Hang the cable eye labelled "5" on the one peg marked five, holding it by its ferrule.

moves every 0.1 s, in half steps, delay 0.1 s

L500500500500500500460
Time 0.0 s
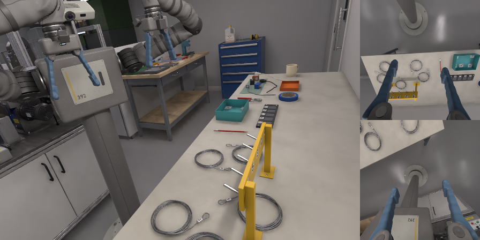C524 R407537417500600500433500426124e344494367 L476533468500600500567500574124e516501533

L503506492500498500460
L506516480500496497460
L516536455500490497500
L525556430499484493460
L535572411500480492460
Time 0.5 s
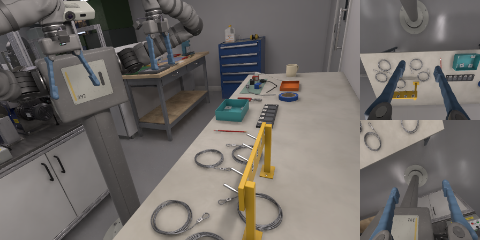C524 R407537417500600500433500426124e344494367 L478537463501600500564499577084e517502531

L539582398499478490460
L541586394498476489460
L542588393495476488480
L542590393495476488500
L544590391495476488500e497546421
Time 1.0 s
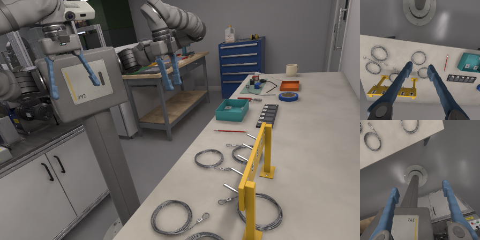C524 R407537417500600500433500426124e344494367 L487555441508600501550495587044e518508515

L545590393495476488500e493550419
L545590393495476488500
L545592396495476488500
L545592396493476487500
L546594397492476488500
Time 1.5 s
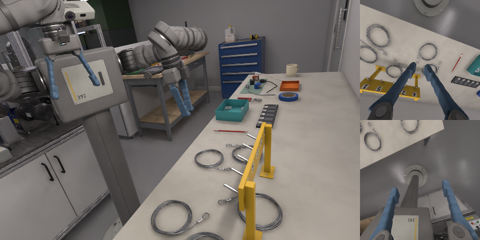C524 R407537417500600500433500426124e344494367 L496574418516599502533493594024e516517497

L546594397492478488500
L549596400492478488500
L551596401492478488500e462566424
L552598403492478488500
L552600406492478488500
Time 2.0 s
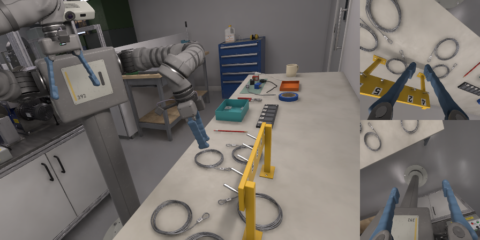C524 R407537417500600500433500426124e344494367 L507595396523597502516495599024e510529479

L552604411492480488500e442554426
L550604418490482490500
L545598431492486491500
L536590448493490493500
L527572464495494494500
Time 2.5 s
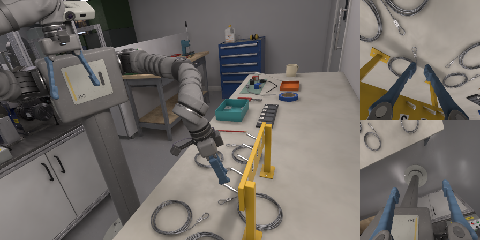C524 R407537417500600500433500426124e344494367 L517617379529596502501498600024e496542462

L516552479
L510530490
hold
hold
L501500499
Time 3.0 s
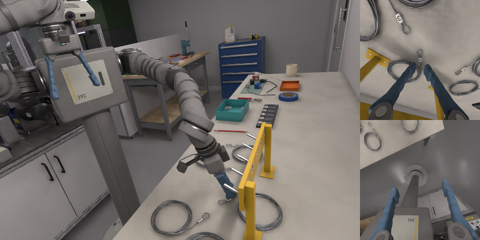C524 R407537417500600500433500426124e344494367 L520626375531595500499500600024e489548457

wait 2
L500502500
L500508500500498500500
L500518500500496500500
L499526499500494500500
L500532497
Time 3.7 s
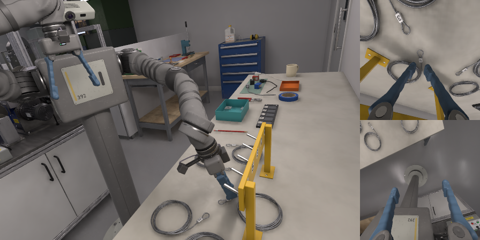C524 R407537417500600500433500426124e344494367 L520627375531595501498500600024e489549456

L500532497
L500530500
L500522500
L500516500
L500512500
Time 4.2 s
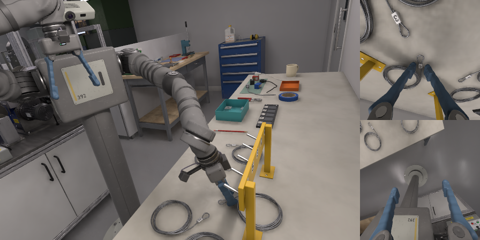C524 R407537417500600500433500426124e344494367 L520633375531595501496500600024e485552454

hold
L500512500500500500490
L500512500500500500490
L500512500500500500490
L500512500500500500490
L501510499500500500493
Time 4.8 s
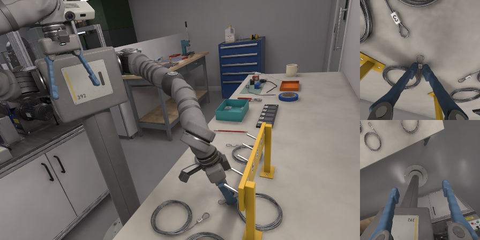C524 R407537417500600500433500426124e344494367 L520634375531595502496500600013e485553454

L501510499500500500493
L500510500500500500495
L500510500499500499495
L500510500499500499495
hold
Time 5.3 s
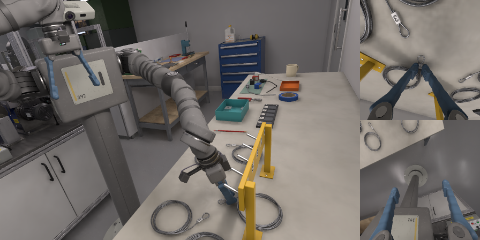C524 R407537417500600500433500426124e344494367 L520634375531595501496500600009e484553454

hold
L499500501
L497488503499496501500
L493470507494488500500
L490454510490476498500
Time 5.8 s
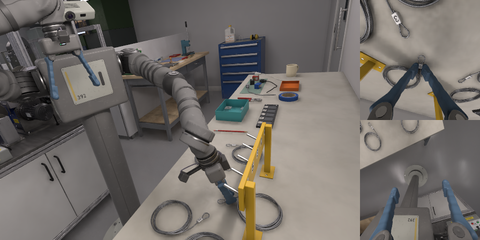C524 R407537416500600500433500426124e344494367 L520633375531595501495501600009e486552455

L488446514485462495500e543464529
L488444517480452494500e540462528
L488444517478446493500e536458524
L488448517478444493500e527462521
L488452514476444495500e522464515
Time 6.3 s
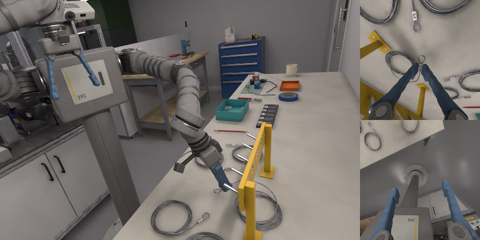C524 R407537417500600500433500426124e344494367 L517621378536593498465515593009e495545461

L488456511476444495500e518464513
L491458508475444496500e515468510
L491460505473444495500e510468507
L491462505473444495500e508468506
L491464502473446495500e506472503
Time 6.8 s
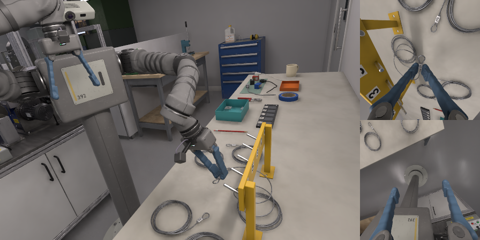C524 R407537417500600500433500426124e344494367 L515612380541591496432533566009e499538464

L492468500472446496500e503472500
L492468497470446495500e500472500
L493472495469446496500e497470497
L493474493469446496500e496474496
L495476491469448496500e495480494
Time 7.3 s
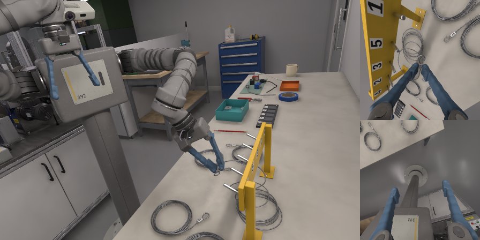C524 R407537417500600500433500426124e344494367 L513605380546588494415546524009e499532464

L495478491469448496500e493480493
L496480490468448497500e493486493
L496484487468448497500e492486491
L499486484466448499500e490488490
L501488483465450497500e488484487
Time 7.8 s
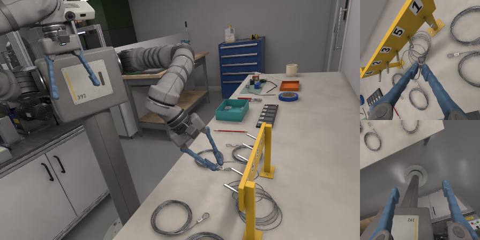C524 R407537417500600500433500426124e344494367 L512601377551586492415548478009e498528463

L501490483468454497500e488486487
L501494486472460499500e489494488
L500496489477470499500
L502498493486480499500
L502500496492490500500
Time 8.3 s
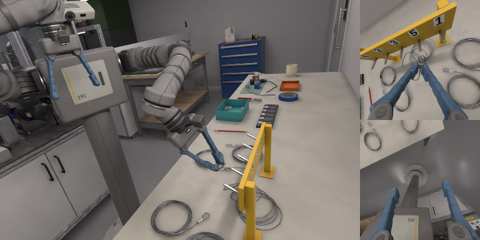C524 R407537417500600500433500426124e344494367 L513599374555583489428541444009e496526461

L500500497
hold
hold
hold
L507500496500498500500
L516500494
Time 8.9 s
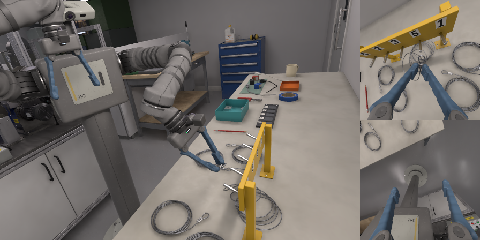C524 R407537417500600500433500426124e344494367 L513599374555582489430539441009e496526460

L520504489
L522508488
L522510488
L523512487
L525512485
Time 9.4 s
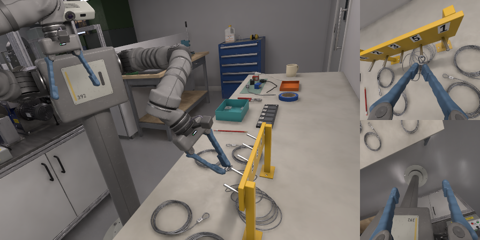C524 R407537417500600500433500426124e344494367 L517600372555583490430539440009e494528459

L525514485
L523514487
L523512490
L517510492
L512508495
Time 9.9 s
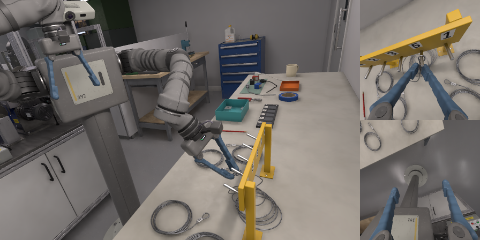C524 R407537417500600500433500426124e344494367 L522603369555583490430539440009e493531457

L504506499
hold
hold
L500500500500500500540
L500500500500500500540
L500500500500500500540
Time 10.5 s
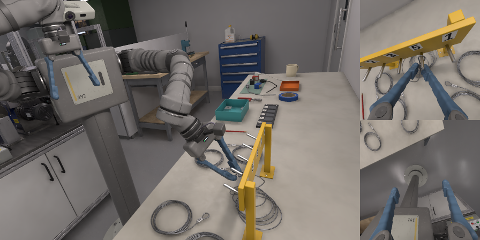C524 R407537417500600500433500426124e344494367 L523604368555582489430539440009e492532457

L500500500501500499540
L500500500501500499522
hold
hold
L493496504
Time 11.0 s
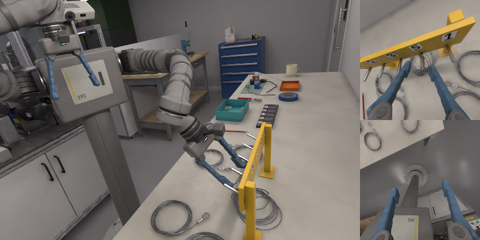C524 R407537417500600500433500426124e344494367 L523604368556582490430540440052e492532457

L486492508
L472484517
L458478525
L441468533
L428462540
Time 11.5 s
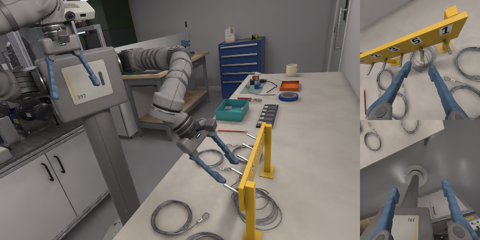C524 R407537417500600500433500426124e344494367 L518601372556582489430540440052e494529459

L425458542
L428460542
L439468534
L457476527
L474488516
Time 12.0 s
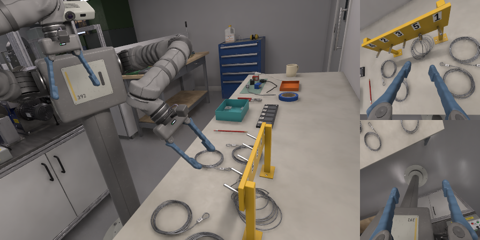C524 R407537417500600500433500426124e344494367 L503593380556582489430540440052e497520462

hold
hold
hold
hold
hold
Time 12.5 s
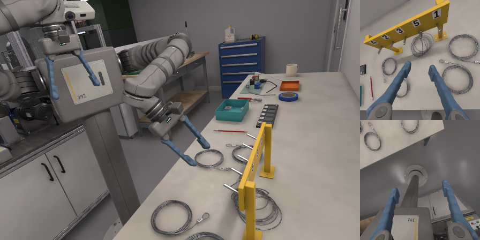C524 R407537417500600500433500426124e344494367 L501592381556582490430540440052e497518462

hold
hold
hold
hold
hold
